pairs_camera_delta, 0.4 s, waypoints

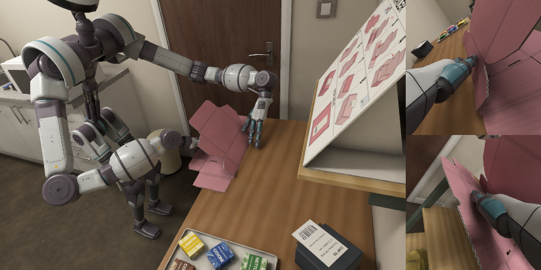R 60 113 1182, 49 77 42, 82 -57 9, 35, tips 72 128 92, 38 178 119, 6 189 125. L 272 -12 1231, 14 81 57, 33 -58 74, 37, tips 76 -126 92, 38 -177 119, 6 -190 126. Base. Camera 1576, -16 -80 -58

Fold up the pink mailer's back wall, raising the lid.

R: position x=+0 y=+6 z=+1 rotation rx=-0.4 ry=-2.8 rz=+4.9 grip=-15 thumb thumb_x=+2 thumb_y=+0 thumb_z=+0 index index_x=+0 index_y=-8 index_z=+8 middle middle_x=+0 middle_y=+0 middle_z=+0 | L: position x=+35 y=+2 z=-21 rotation rx=-2.5 ry=+0.6 rz=+0.2 grip=+2 thumb thumb_x=+3 thumb_y=+2 thumb_z=+1 index index_x=+0 index_y=+0 index_z=+0 middle middle_x=+1 middle_y=+1 middle_z=+0 | base forward=+0 left=+0 turn_left=+0.0
